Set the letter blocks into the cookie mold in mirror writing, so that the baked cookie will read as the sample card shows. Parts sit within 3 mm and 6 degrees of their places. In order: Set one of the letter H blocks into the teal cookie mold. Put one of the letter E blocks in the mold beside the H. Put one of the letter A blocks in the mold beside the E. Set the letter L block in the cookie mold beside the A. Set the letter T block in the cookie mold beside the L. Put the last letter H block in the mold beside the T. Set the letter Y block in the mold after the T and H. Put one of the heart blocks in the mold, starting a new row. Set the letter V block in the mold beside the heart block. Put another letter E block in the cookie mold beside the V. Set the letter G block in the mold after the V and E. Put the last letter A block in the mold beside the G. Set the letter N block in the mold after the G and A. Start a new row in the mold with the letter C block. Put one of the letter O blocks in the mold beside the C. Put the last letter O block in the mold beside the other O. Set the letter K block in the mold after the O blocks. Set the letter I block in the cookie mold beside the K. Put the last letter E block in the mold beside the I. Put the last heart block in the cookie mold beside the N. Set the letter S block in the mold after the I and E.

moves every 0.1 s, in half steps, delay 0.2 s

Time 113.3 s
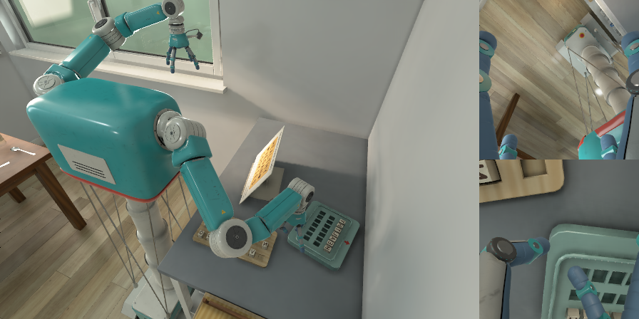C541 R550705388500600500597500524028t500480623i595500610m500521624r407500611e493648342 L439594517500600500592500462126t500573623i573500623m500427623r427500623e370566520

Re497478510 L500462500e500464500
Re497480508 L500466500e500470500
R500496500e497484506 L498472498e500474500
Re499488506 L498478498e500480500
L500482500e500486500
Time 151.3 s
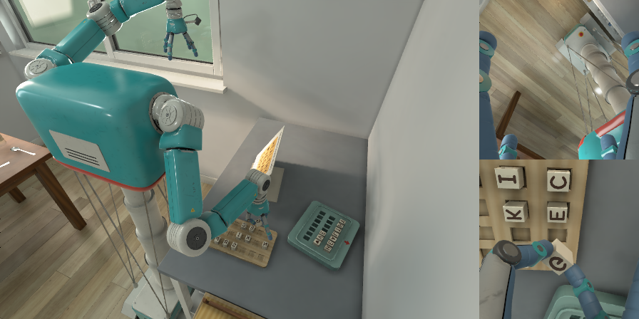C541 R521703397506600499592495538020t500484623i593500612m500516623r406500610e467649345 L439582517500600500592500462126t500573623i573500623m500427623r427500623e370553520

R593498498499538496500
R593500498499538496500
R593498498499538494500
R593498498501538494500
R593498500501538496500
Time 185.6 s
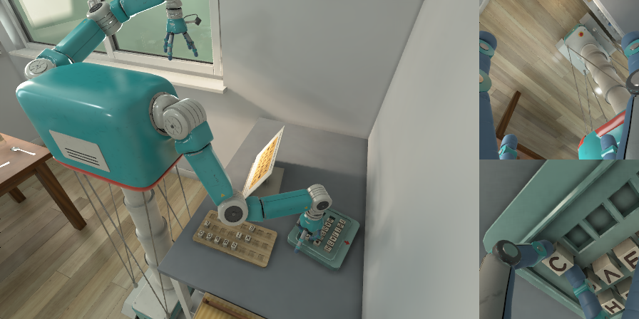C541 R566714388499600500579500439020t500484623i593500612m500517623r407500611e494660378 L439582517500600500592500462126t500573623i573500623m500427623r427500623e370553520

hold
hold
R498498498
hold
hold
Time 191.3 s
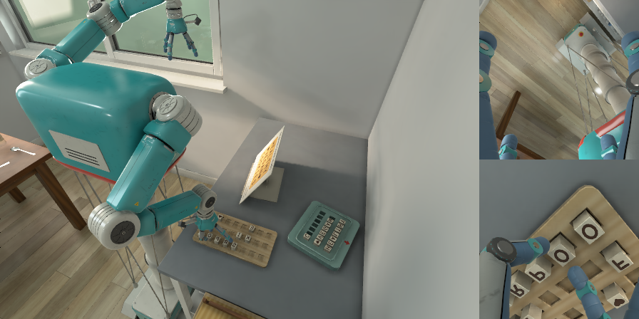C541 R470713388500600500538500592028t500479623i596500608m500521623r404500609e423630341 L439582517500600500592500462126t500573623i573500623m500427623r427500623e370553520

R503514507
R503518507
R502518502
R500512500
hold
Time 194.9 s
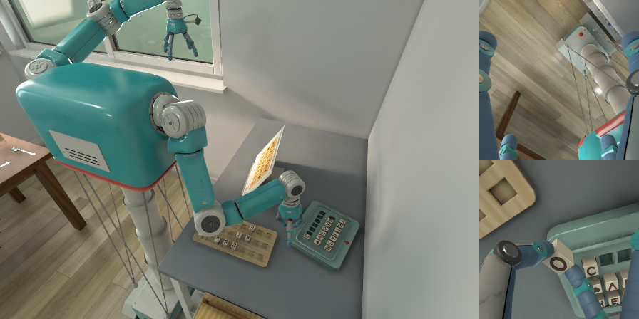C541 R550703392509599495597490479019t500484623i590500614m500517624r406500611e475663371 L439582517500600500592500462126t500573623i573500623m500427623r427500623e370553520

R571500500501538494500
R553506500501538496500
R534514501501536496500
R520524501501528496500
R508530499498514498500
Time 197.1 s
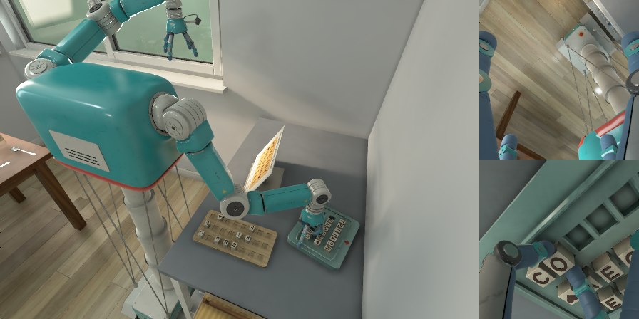C541 R570714393501600499579499438019t500484623i590500614m500517624r406500611e497660385 L439582517500600500592500462126t500573623i573500623m500427623r427500623e370553520

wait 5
Rt500501500i502500498m500498499
Rt500499500i501500500m500499500
Rt500498500m500502500
Rt500497500i501500499m500503500
Rt500496500m500504500
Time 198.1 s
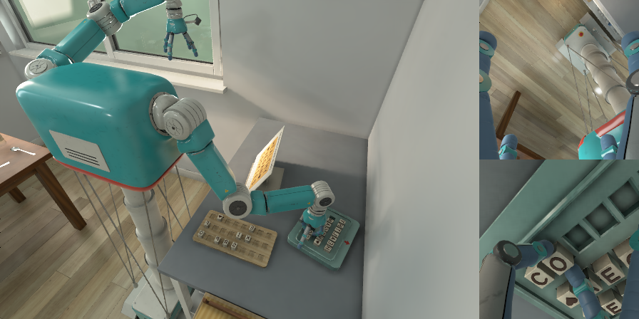C541 R570714392500600500579500438020t500484623i590500614m500517624r406500611e497660385 L439582517500600500592500462126t500573623i573500623m500427623r427500623e370553520

Rt500497500i501500499m500504500
Ri503500497m500502500r499500499
Ri503500498m500502500
R500490498i502500499m500502500
R500472498
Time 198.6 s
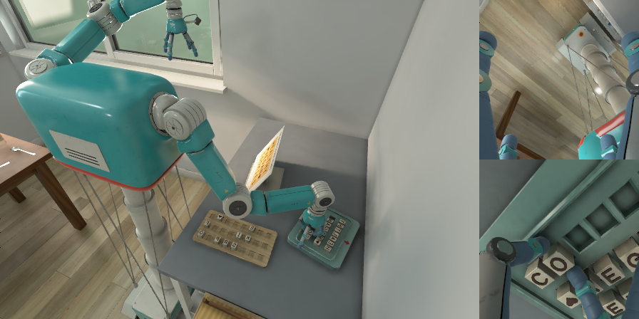C541 R570714393500600500579500438027t500479623i591500613m500520623r406500611e497660385 L439582517500600500592500462126t500573623i573500623m500427623r427500623e370553520

R494462499500492500500i501500499m500501500r498500498
R484464500500476500500i502500498
R466472499500466502500m500499500r497500497
R450478499500462502500i503500497
R432486498500462500500
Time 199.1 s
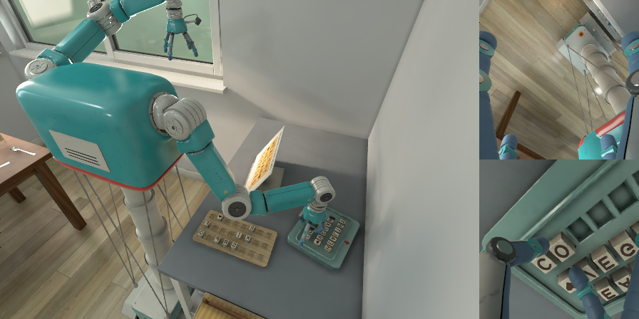C541 R568708392500600500583499445029t500479623i593500611m500522623r407500611e496660383 L439582517500600500592500462126t500573623i573500623m500427623r427500623e370553520

R417494498502462500500
R409498499502462502500i502500498
R407498498500462502500
R407498498500462502500
R407498498502462502500i502500498
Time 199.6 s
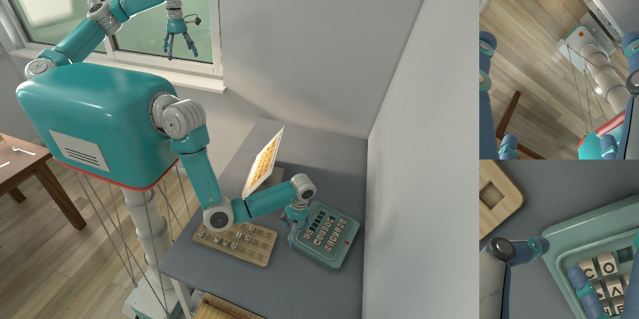C541 R550705392500600499597500477028t500479623i593500612m500521623r407500611e480663374 L439582517500600500592500462126t500573623i573500623m500427623r427500623e370553520

R409498499502462500500i504500496
R409498499502464500500
R409498499502464502500
R407496498500462502500
R409496499500462500500
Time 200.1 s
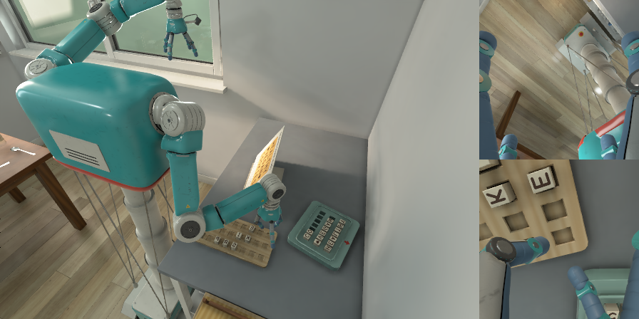C541 R525705392500600499599500512028t500479623i592500612m500521623r407500611e458662364 L439582517500600500592500462126t500573623i573500623m500427623r427500623e370553520

R409498499502462500500
R409498499502462502500
R408498496500462502500
R409498499500462500500
R409496499502462500500e441436459
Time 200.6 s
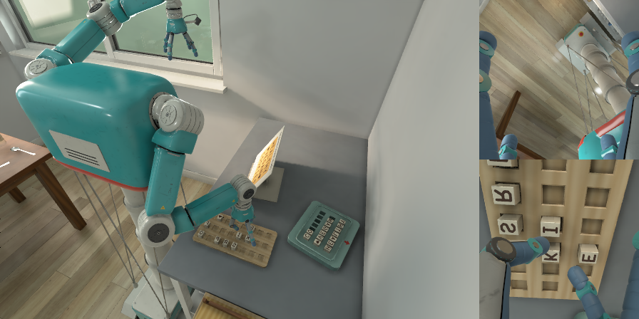C541 R500705392500600499589500546028t500479623i592500612m500521623r407500611e437653356 L439582517500600500592500462126t500573623i573500623m500427623r427500623e370553520

R409502499502464500500e454430453
R410512497500464502500e467430453
R421516498500466502500e482442461
R445514500502474500500e508458461
R464512501502480500500e571464434
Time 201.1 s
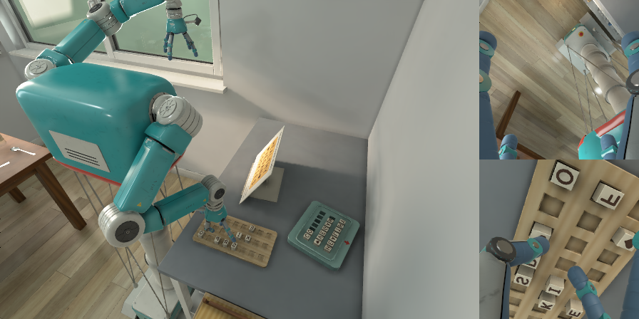C541 R476707391500600499568500574028t500479623i592500612m500521623r407500611e423636345 L439582517500600500592500462126t500573623i573500623m500427623r427500623e370553520

R468512497500482502500e606468425
R469514493500478502500e599476446
R472518496500472502500e567492472
R478516499500472500500e539498486
R490508501500484500500e515502496
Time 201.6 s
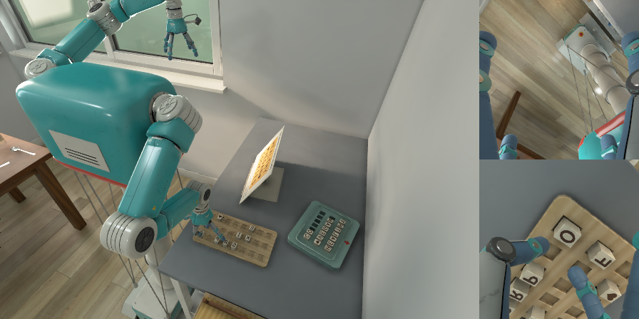C541 R464711391500600499547501588028t500479623i592500612m500521623r407500611e441626330 L439582517500600501592500462126t500573623i573500623m500427623r427500623e370553520

R498500500
hold
hold
hold
hold
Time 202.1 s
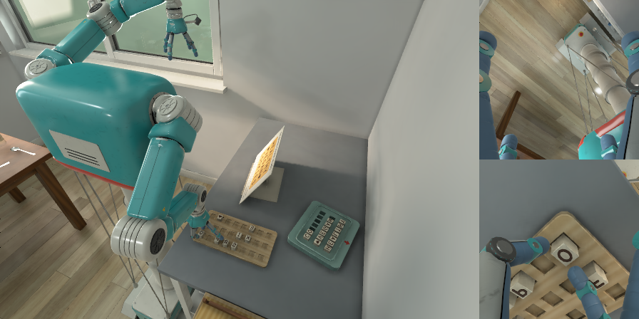C541 R462713391500600499538501592028t500479623i592500612m500521623r407500611e443627329 L439582517500600500592500462126t500573623i573500623m500427623r427500623e370553520

R500498502
hold
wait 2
R499504504
R499510510
R499516508
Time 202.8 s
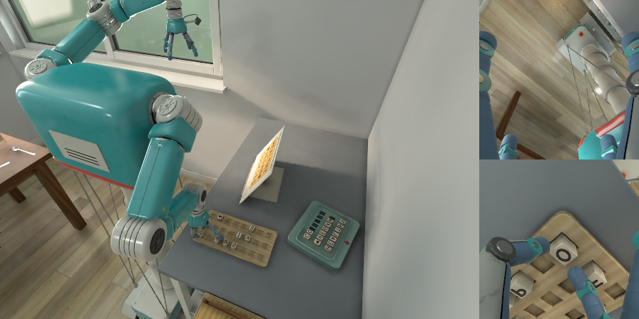C541 R462713391500600499538501592028t500479623i592500612m500521623r407500611e443627330 L439582517500600500592500462126t500573623i573500623m500427623r427500623e370553520

R500518502
R500512500
hold
R500498498
hold
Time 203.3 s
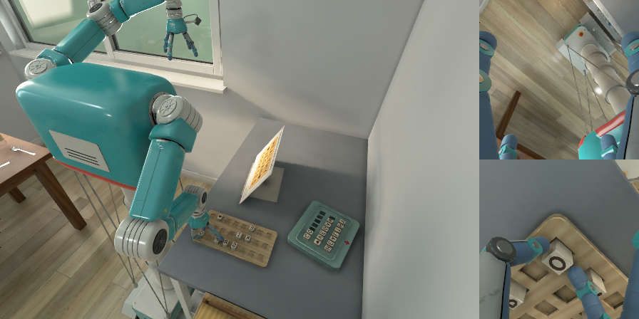C541 R462717393500600499538501592028t500479623i592500612m500521623r407500611e443630331 L439582517500600500592500462126t500573623i573500623m500427623r427500623e370553520

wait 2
Rt500506500m500494500
hold
Rt500502499m500498499
Rt500502499i503500497m500497499r498500498
R500488500m500496499
R500472500i502500498
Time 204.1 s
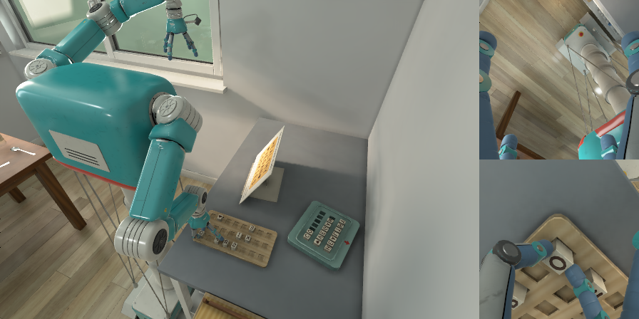C541 R462717393500600499538501592021t500483623i592500612m500517623r407500611e443630331 L439582517500600500592500462126t500573623i573500623m500427623r427500623e370553520

R500460500r498500498
R500454500
R506464499500502500500
R516482500502508500500
R532494503500516498500
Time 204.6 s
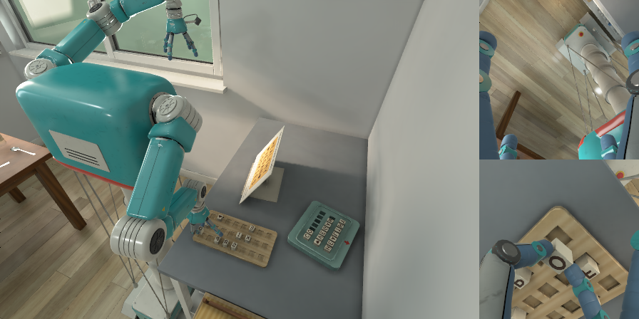C541 R462709393500600499539501592020t500483623i591500613m500516624r409500613e443627330 L439582517500600500592500462126t500573623i573500623m500427623r427500623e370553520

R548496503501522496500
R562496503501528496500
R573496501500534498500
R578496504500538498500
R580496504501538496500
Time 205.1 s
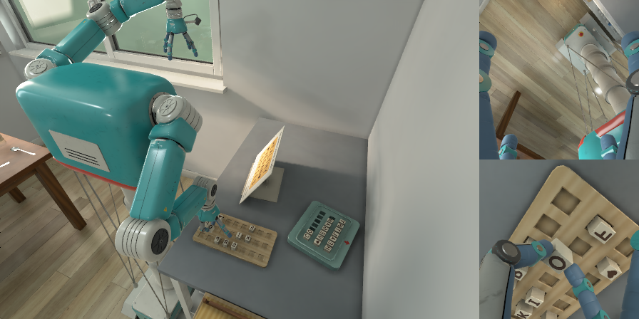C541 R474707393502600500555499583020t500483623i591500613m500516624r409500613e445629330 L439582517500600500592500462126t500573623i573500623m500427623r427500623e370553520

R580492504501538494500
R579488502501538496500
R576470503501536496500
R574446503499534496500
R568426504499532496500
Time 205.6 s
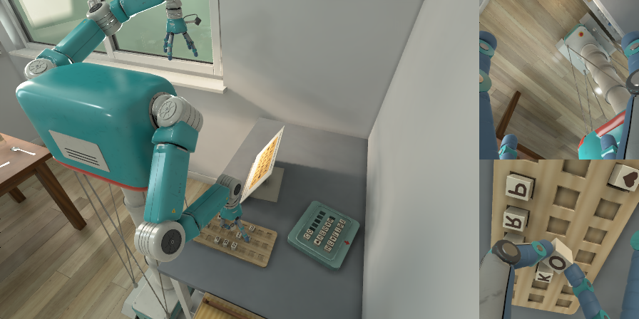C541 R497704394505600500583496556019t500483623i591500613m500516624r409500613e453639336 L439582517500600500592500462126t500573623i573500623m500427623r427500623e370553520

R562416503501530496500
R560414503501528496500
R561414501500528498500e581490498
R564434502500530498500e597470488
R572472503501534496500e588468493
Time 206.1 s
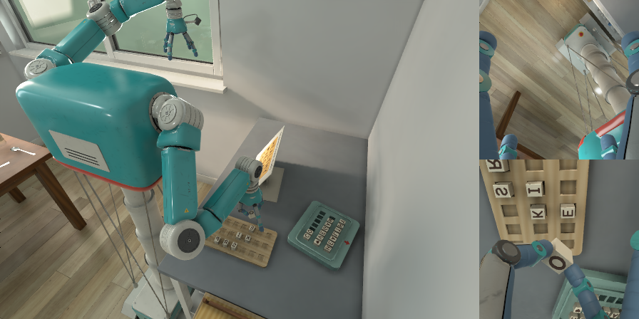C541 R514683395507600498595494531019t500483623i591500613m500516624r409500613e468642339 L439582517500600500592500462126t500573623i573500623m500427623r427500623e370553520

R576506503501536496500e565488510
R576532503501536496500e543510525
R574522503501536496500e547506525
R576484503499538496500e569474510
R579470502499538494500e573464509
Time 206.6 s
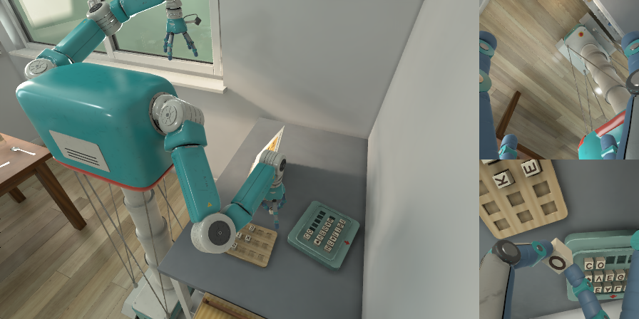C541 R532683396509600497600492502019t500483623i591500613m500516624r409500613e483639340 L439582517500600500592500462126t500573623i573500623m500427623r427500623e370553520

R579496502501536494500e553488522
R574532503503534496500
R566562502501532496500
R561578501501530496500
R558582503501528496500
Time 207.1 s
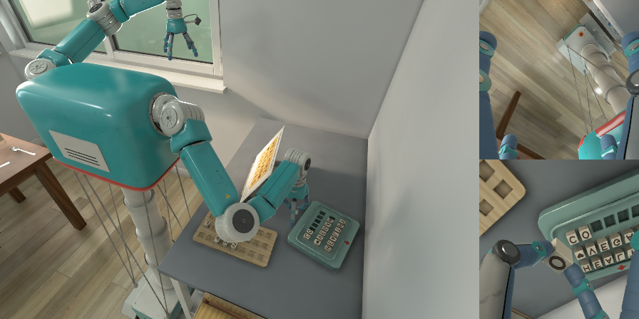C541 R555687397510599494593488466019t500483623i591500613m500516624r409500613e499638348 L439582517500600500592500462126t500573623i573500623m500427623r427500623e370553520

R558570503501528496500
R558550503501528496500
R550528501501524496500
R538512500500518498500
R524516500500510498500
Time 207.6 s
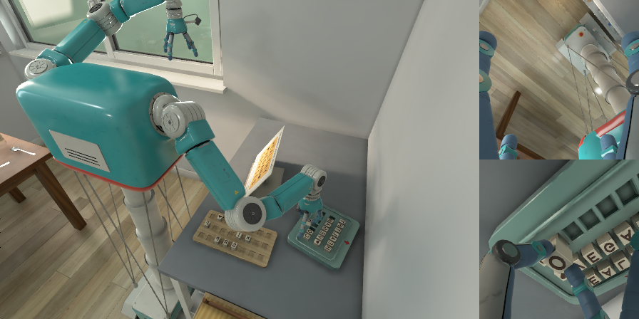C541 R569703398511599492582487445019t500483623i591500613m500516624r409500613e503644359 L439582517500600500592500462126t500573623i573500623m500427623r427500623e370553520

R510536499498504498500
R500540500
R498520500
hold
R498498498
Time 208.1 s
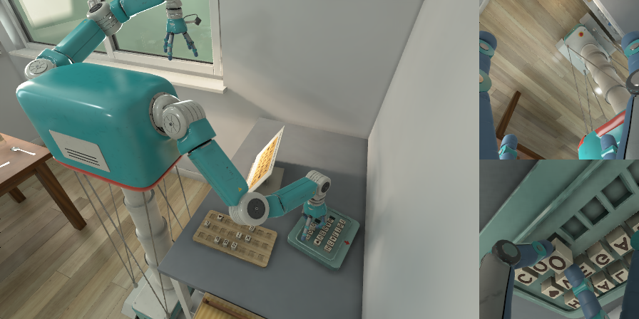C541 R574710398511599490578485439019t500483623i591500613m500516624r409500613e506647365 L439582517500600500592500462126t500573623i573500623m500427623r427500623e370553520

R498498498
hold
hold
R500498500502500500500
R500500500502500502500
R500506498
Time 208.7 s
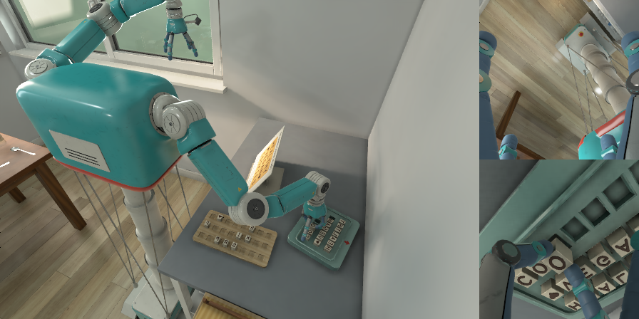C541 R573711398511599491578486439019t500483623i591500613m500516624r409500613e506647366 L439582517500600500592500462126t500573623i573500623m500427623r427500623e370553520

R498508498
R496506499502500502500
R498504502505500505500
R502504498510500512500
R507506495513500518500
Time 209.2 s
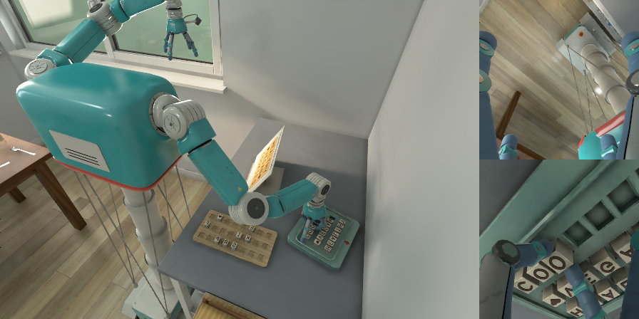C541 R573712398509599492578488439019t500483623i591500613m500516624r409500613e506647366 L439582517500600500592500462126t500573623i573500623m500427623r427500623e370553520

R505504497510500514500m500497498
R502500498
hold
hold
hold
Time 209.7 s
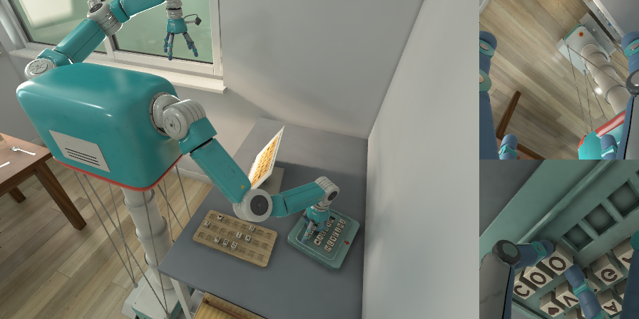C541 R574714398500600499579500439019t500483623i591500613m500516623r409500613e509646369 L439582517500600500592500462126t500573623i573500623m500427623r427500623e370553520

hold
Rt500501500i502500499m500498500r498500499
Rt500499500i501500500m500500501r499500500
Rt500498500m500502500
Rt500497500m500503500
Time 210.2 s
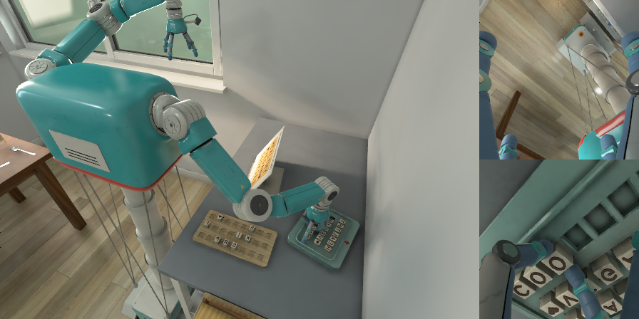C541 R574714398500600499579500439020t500483623i591500613m500517623r409500613e509646369 L439582517500600500592500462126t500573623i573500623m500427623r427500623e370553520

Rt500497500m500503499
Ri502500498m500503500r498500498
Ri504500496r496500496
Ri504500497r496500497
R498488498i506500495
R498472500i504500497
